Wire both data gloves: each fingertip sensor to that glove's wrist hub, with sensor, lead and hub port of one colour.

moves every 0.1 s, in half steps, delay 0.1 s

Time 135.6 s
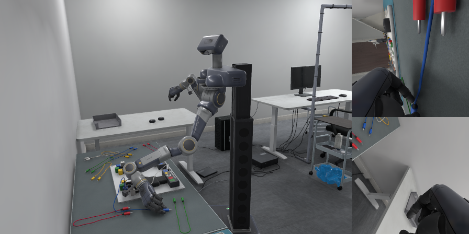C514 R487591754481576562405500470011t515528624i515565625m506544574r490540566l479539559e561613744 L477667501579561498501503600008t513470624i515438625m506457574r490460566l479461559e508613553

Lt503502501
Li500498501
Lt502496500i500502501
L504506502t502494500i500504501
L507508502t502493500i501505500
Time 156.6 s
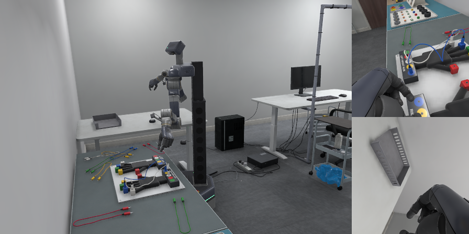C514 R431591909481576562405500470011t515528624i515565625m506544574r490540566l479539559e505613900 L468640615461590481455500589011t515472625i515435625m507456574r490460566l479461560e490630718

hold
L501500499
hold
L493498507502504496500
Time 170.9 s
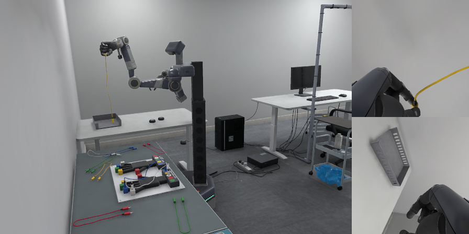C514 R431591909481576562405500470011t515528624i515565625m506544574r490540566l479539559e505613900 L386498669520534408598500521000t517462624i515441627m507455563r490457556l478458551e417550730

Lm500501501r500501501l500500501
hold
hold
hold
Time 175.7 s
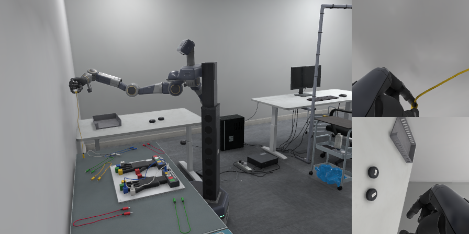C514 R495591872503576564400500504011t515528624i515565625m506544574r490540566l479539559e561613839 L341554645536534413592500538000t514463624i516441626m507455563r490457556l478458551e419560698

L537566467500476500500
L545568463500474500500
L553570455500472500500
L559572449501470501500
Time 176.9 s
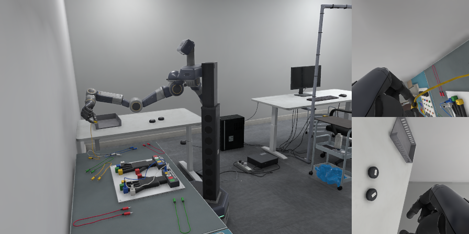C514 R495591872503576564400500504011t515528624i515565625m506544574r490540566l479539559e561613839 L372594619566559453557500582000t514463624i516441626m507455564r490457557l478458552e425584683

L535524474520488531500
L535522474520488531500
L535522474518488529500
L534522475517488531500
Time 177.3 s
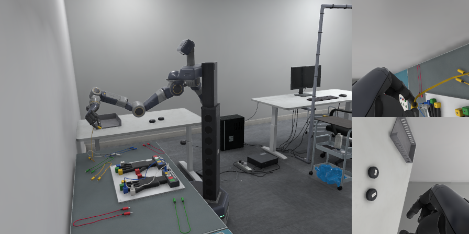C514 R495591872503576564400500504011t515528624i515565625m506544574r490540566l479539559e561613839 L379601614554579469549500587000t514463624i516441626m507455564r490457557l478458552e428591681

L534522475515490532500
L534520475515490532500
L534522475515490532500
L534522475517490533500
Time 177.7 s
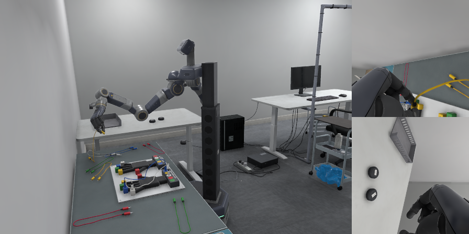C514 R495591872503576564400500504011t515528624i515565625m506544574r490540566l479539559e561613839 L385606609534592484542500591000t514463624i516441626m507455564r490457557l478458552e432598679

L535522476515490535500t503491498
L535524476512490535500
L535524476512492535500
L535524476514492533500
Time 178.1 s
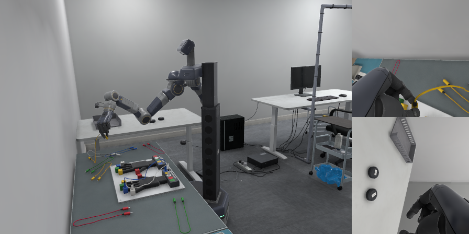C514 R495591872503576564400500504011t515528624i515565625m506544574r490540566l479539559e561613839 L391612604509599496535500594000t515463625i516441626m507455564r490457557l478458552e437604679

L537526475511490533500
L538528474509490535500
L540532475511492536500
L540534475511492536500
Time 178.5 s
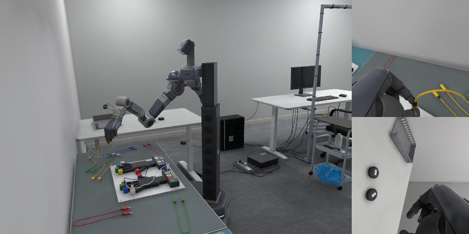C514 R495591872503576564400500504011t515528624i515565625m506544574r490540566l479539559e561613839 L398618598483598505529500596000t515463625i516441626m507455564r490457557l478458552e442610679

L540536472509490535500
L540540472509490535500
L544550471508492536500
L544560471507492532500
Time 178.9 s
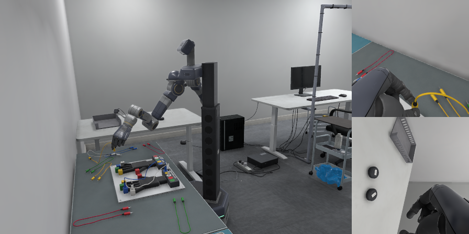C514 R495591872503576564400500504011t515528624i515565625m506544574r490540566l479539559e561613839 L406627593457590510522500598000t515463625i516441626m507455564r490457557l478458552e448616680

L534572478505494520500
L519580488501496510500t501489496i501510497
L507570496t501487495i501512496r500500499
L503550500t501486495i501514496m500500499l500500499
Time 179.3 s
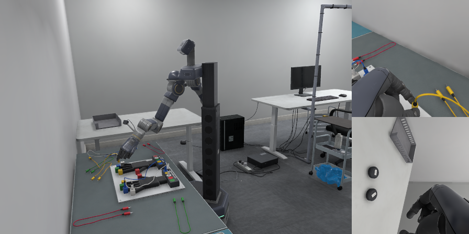C514 R495591872503576564400500504011t515528624i515565625m506544574r490540566l479539559e561613839 L411643589445583510518500598000t515462624i516441626m507455564r490457557l478458552e456622682

L501524501t501491497i501509497
L503506500
Lm500501501l501500501
hold
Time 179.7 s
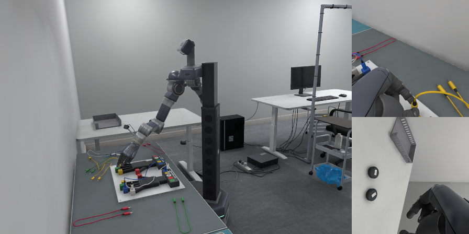C514 R495591872503576564400500504011t515528624i515565625m506544574r490540566l479539559e561613839 L411648589445583510518500598000t515462624i515440626m507455563r490457556l478458551e458624684

hold
hold
L500498500
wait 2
L501498501
hold
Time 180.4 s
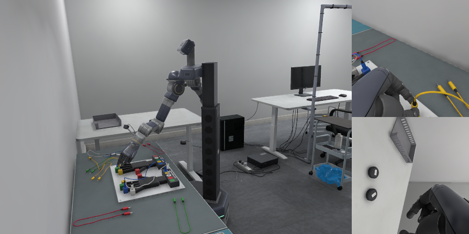C514 R495591872503576564400500504011t515528624i515565625m506544574r490540566l479539559e561613839 L411648589445583510518500598000t515462624i515440626m507456564r490457557l479458552e458624683

hold
hold
L506502500497500505500
L510506502494500511500
L510506502494500511500
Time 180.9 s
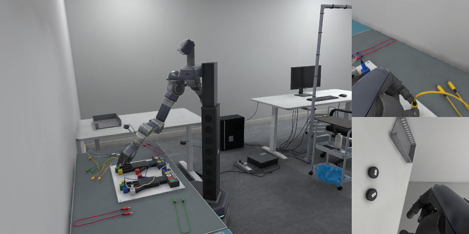C514 R495591872503576564400500504011t515528624i515565625m506544574r490540566l479539559e561613839 L411648589444582509518501598000t515462624i515440626m507456564r490457557l479458552e459624684

L507502502495500507500
L504500502498500504500
hold
hold
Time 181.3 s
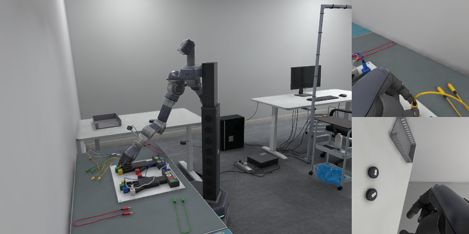C514 R495591872503576564400500504011t515528624i515565625m506544574r490540566l479539559e561613839 L412649589439579506518506598000t515462624i515440626m507456564r490457557l479458552e461626686

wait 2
L501504499t500489496i502513496
L501508499t500488496i502514496m499499499
L503512500501500499500t501488496l500500499
L503512500
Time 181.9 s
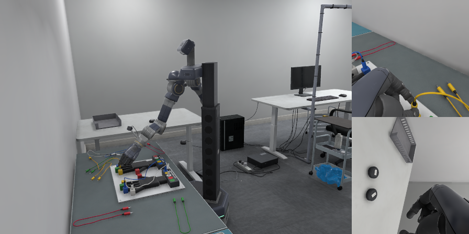C514 R495591872503576564400500504011t515528624i515565625m506544574r490540566l479539559e561613839 L412650589439579507518506598000t514462624i516441626m507456564r490457557l479458552e462626686

L503512500
L503514500t501487495i502515495
L503512500501500499500t501484494i503517494
Lt502482493i504519493
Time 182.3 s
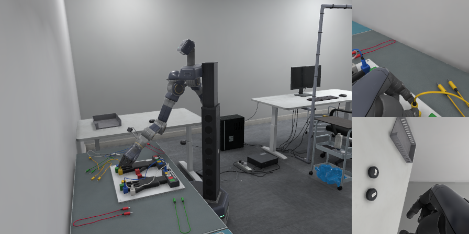C514 R495591872503576564400500504011t515528624i515565625m506544574r490540566l479539559e561613839 L412652589439579507518505598000t514462624i515441626m506455563r490457556l478458551e462626686

L500502500t502480492i504522492
L500496500500500500500t502478491i503524490
Lt503476490i502526489
Lt503482493i500519492r499500499
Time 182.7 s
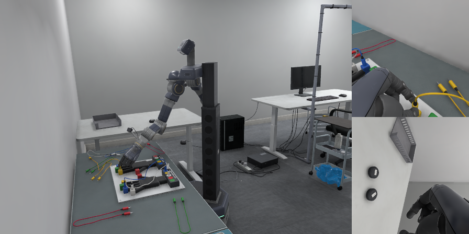C514 R495591872503576564400500504011t515528624i515565625m506544574r490540566l479539559e561613839 L412652589440579507518505598000t514461624i519442627m506455563r490457556l478458551e462626686

Lt504481492i500521491
Lt504487496i501514495m500500499
Lt504489496i502513496
Lt503492497i501509497
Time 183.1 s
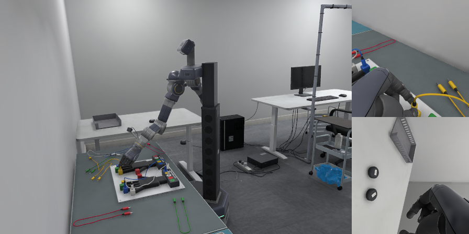C514 R495591872503576564400500504011t515528624i515565625m506544574r490540566l479539559e561613839 L412652589439579507518505598000t513461624i515441626m506455563r490457556l478458551e462626686

Lt500497499i500503499m500500501
Lt499500500i500499500
L501498501501500499500t500501500i500498500
L500496500502500496500t500503500i500497500
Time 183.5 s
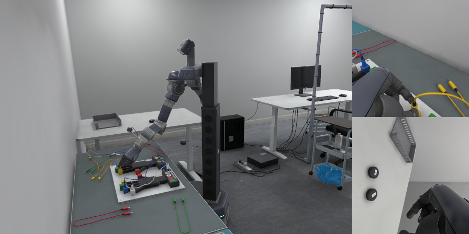C514 R495591872503576564400500504011t515528624i515565625m506544574r490540566l479539559e561613839 L412652589439579507518505598001t513463624i515440627m506455563r489457556l478458551e462626686

L497492497502500490500t500504500i499496500r500500501
L496486498502500487500t501505500i499497499m500499503r500501502l500501501
L496484498504500486500t502503500i500500499m500501506r500502506l501502505
L497488497503500489500m500503506r500501504l500501504
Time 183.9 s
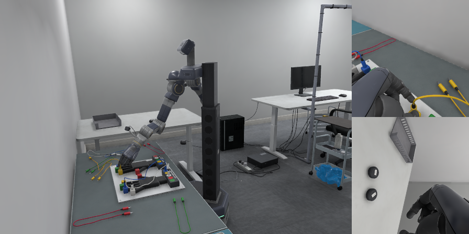C514 R495591872503576565400500504011t515528624i515565625m506544574r490540566l479539559e561613839 L412650589444583508518502598007t513467624i515436626m506454564r490458557l478459551e460625685

L500496497502500493500m500502506l501502504
Lm500500505r501502503l501502503
Li500501500r501502504l501501503
Lm500500502
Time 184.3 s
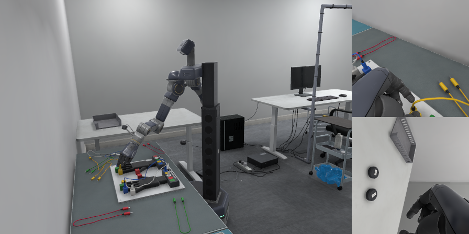C514 R495591872503576564400500504011t515528624i515565625m506544574r490540566l479539559e561613839 L411649589450586510518500598007t514468624i515437626m506457572r490459561l479461556e457623683

Lm500500501r500500502
Lm500500501l500500501
L503500500r499499501
L504500502l500500501
hold
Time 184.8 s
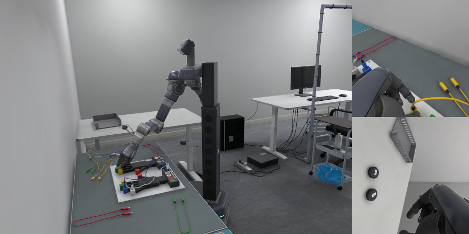C514 R495591872503576564400500504011t515528624i515565625m506544574r490540566l479539559e561613839 L411649589450586510518500598006t514468624i515438626m506456574r490460565l479461559e458623683

L504498502
hold
hold
Li500502500
L501500499t501496501i501506500
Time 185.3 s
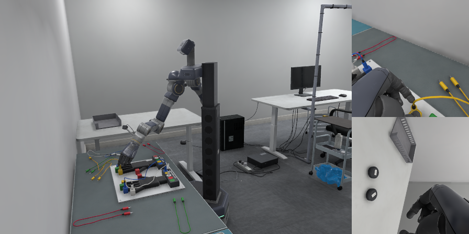C514 R495591872503576564400500504011t515528624i515565625m506544574r490540566l479539559e561613839 L412649589450586510518500598006t514468624i515438626m506456574r490460566l479461559e458624684

L502500496
Lt501495500i501506500
Lt500494500i500506500
Lt500498499
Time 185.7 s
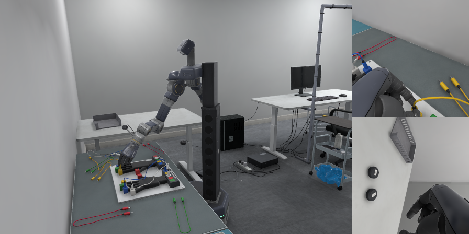C514 R495591872503576564400500504011t515528624i515565625m506544574r490540566l479539559e561613839 L412649589450586510518500598000t515465625i516443626m506456574r490460566l479461559e458623683

L501500501t500492497i501508496m500500499
L501504501t501492497m500500497r500500498l500499498
L503510500t501488497i502509497r500500497e496498504
L503514500501500499500t501489498m500500497l501499498
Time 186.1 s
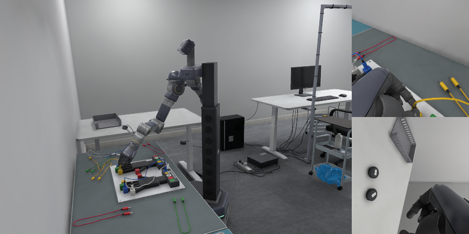C514 R495591872503576564400500504011t515528624i515565625m506544574r490540566l479539559e561613839 L412649589449586509518500598000t515464624i516446625m506456573r490460565l479461559e458624684

L503520500t500490498r500499498l501500498
L506524500503500497500t500491498i501510497
L506528500m500500499l500500499
L503522500
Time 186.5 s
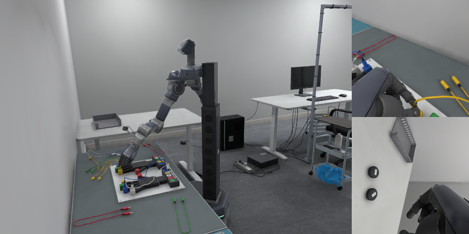C514 R495591872503576564400500504011t515528624i515565625m506544574r490540566l479539559e561613839 L412651589449586509518500598000t516462625i517445626m506456570r490459562l479460556e457623684

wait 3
L504522502
hold
L504522502503502495500
hold
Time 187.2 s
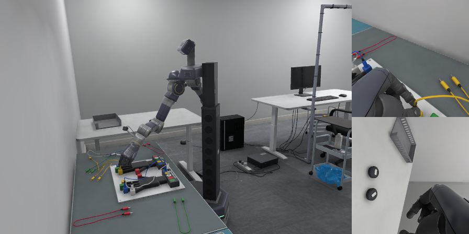C514 R495591872503577564400500504011t515528624i515565625m506544574r490540566l479539559e561613839 L412651589449586509518500598000t516462625i517445626m506456570r490459562l479460556e457623684

hold
L501514501501500499500t498491497
L500508500
L500502500501500501500
L500498500
L500498500i502511496
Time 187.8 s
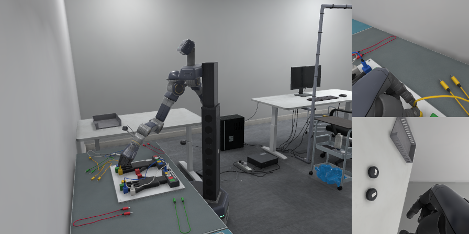C514 R495591872503576564400500504011t515528624i515565625m506544574r490540566l479539559e561613839 L412651589449586510518500598000t515462625i517445626m506456570r490459562l479460556e457623684

Lt500489496i502513495m500500499r500500499
Lt501488496m500500498r500500498l500500499
Lm500500497r500500497l500499498
Lt500491497i501510497m500500498r500500498
Lt500497499i500503499m500500501r500500501l501500500
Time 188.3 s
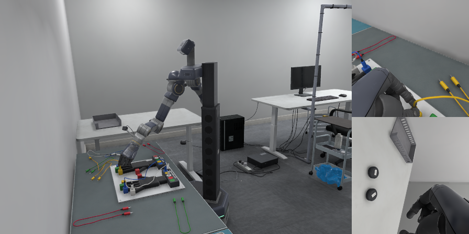C514 R495591872503576565400500504011t515528624i515565625m506544574r490540566l479539559e561613839 L412651589449586510518499598000t515462625i517446626m506456567r490459560l478460554e457623684

Lt500501500i500499500m500500502l500500501
Lt500502500i500498500
Lt500503500i500497500l500500501
Lt500504500i500496500
Lt500509499i499490499m500500502r500500502l500500502
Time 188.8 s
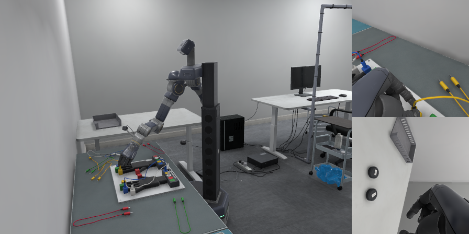C514 R495591872503576564400500504011t515528624i515565625m506544574r490540566l479539559e561613839 L411650589449586510518500598000t514464625i516443626m506456569r490459561l478460555e457623684

Lt501506499i499492499m500501503
Lt501504500m500501503r500500502
Lm500500502r500500502l501500501
L503496500m500500502r500500502
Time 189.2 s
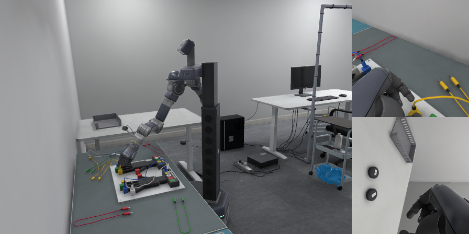C514 R495591872503576564400500504011t515528624i515565625m506544574r490540566l479539559e561613839 L411651589449586510518499598011t515472624i515435625m506457572r490459563l478460557e457623684

L508488500r500500502l500500501
L514478498i500501500m500500502l500501501
L521464497499502499500
L527452500499506496500
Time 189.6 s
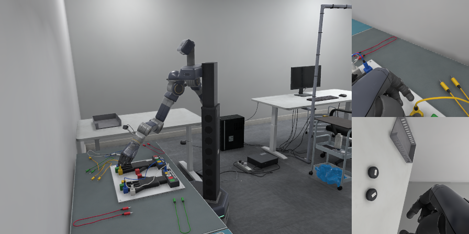C514 R495591872503576564400500504011t515528624i515565625m506544574r490540566l479539559e561613839 L413648588449586510518500598012t515472625i515434625m506457574r490459565l478460558e457623683

L522456507499510493500l501500501
L512466511499512493500
L507482507499510496500
L503494503
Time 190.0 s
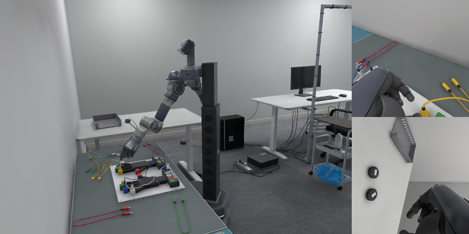C514 R495591872503576565400500504011t515528624i515565625m506544574r490540566l479539559e561613839 L417639590454588512524500597011t515472625i515435625m507457574r490459566l479461559e456622681

hold
hold
B500500501
B499503508
B496507522
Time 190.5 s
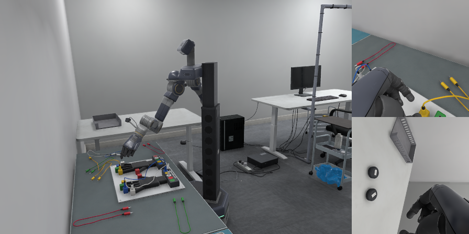C514 R495591872503576564400500504011t515528624i515565625m506544574r490540566l479539559e561613839 L417639590455588512526500596011t515472625i515435625m507457574r490459566l479460559e456622680

B493512537
B491517550
B489520560
B487522567
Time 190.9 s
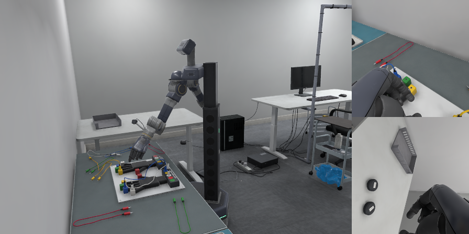C514 R485591865497577564400500496011t515528624i515565625m506544574r490540566l479539559e552613836 L431638578454588508518500598011t515472625i515435625m507457574r490459566l479460559e463622667

B487522570
B487522569
B488520564
B490518555
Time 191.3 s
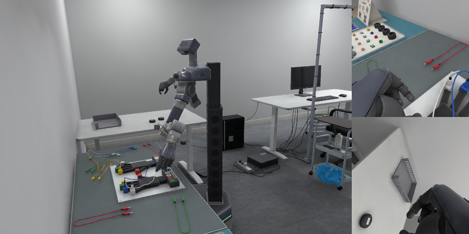C514 R462591841484576563403500475011t515528624i515565625m506544574r490540566l479539559e533613827 L469639548453588499498500600011t515472625i515435625m507457574r490459566l479460559e483621643

B492514544
B494510531
B497505516
B500503509
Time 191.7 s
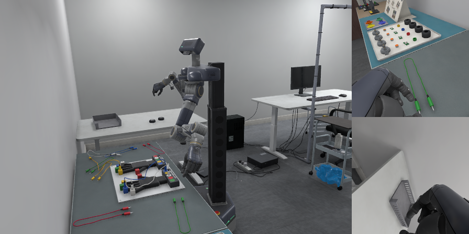C514 R448591819474576559409500460011t515528624i515565625m506544574r490540566l479539559e522613819 L504639532454588491481500598011t515472625i515435625m507457574r490459566l479460559e498621630

B500505515
B500511530
B500517545
B499521556
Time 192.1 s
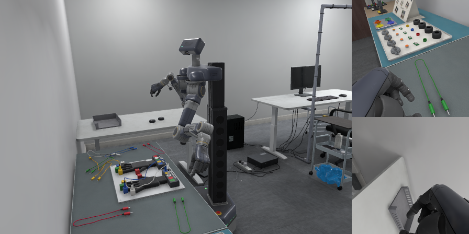C514 R443591813471577557411500455011t515528624i515565625m506544574r490540566l479539559e517613815 L514638529455588488476500597011t515472625i515435625m507457574r490459566l479460559e503622625

B498524564
B498526569
B499526570
B499524567
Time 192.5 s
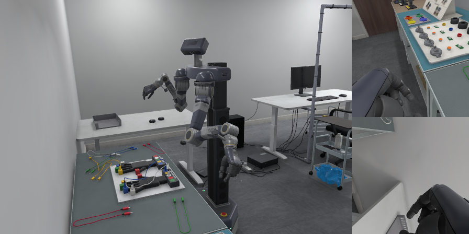C514 R429591781460576551421500438011t515528624i515565625m506544574r490540566l479539559e501613799 L553639516458588480457500591011t515472625i515435625m507457574r490459566l479460559e524622610

B499522561
B499519552
B499514539
B499509525
